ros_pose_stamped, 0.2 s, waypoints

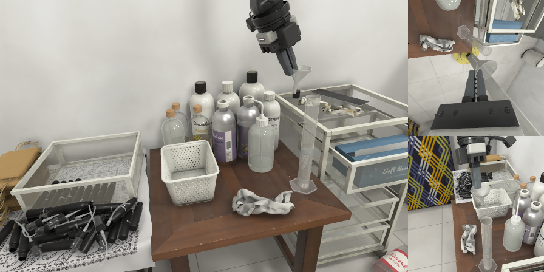R 368 -68 324, -30 -27 -92, -49 -78 39, 2. Camera 201 476 460, 53 -72 -46, -83 -56 -8
pose: {position: {x: 0.3682, y: -0.0675, z: 0.3239}, orientation: {x: 0.938, y: -0.281, z: -0.106, w: 0.175}}
gripper: {position: 0.0017}

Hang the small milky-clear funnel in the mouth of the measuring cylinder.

pose: {position: {x: 0.3476, y: -0.0934, z: 0.3243}, orientation: {x: 0.927, y: -0.274, z: -0.150, w: 0.209}}
gripper: {position: 0.0000}
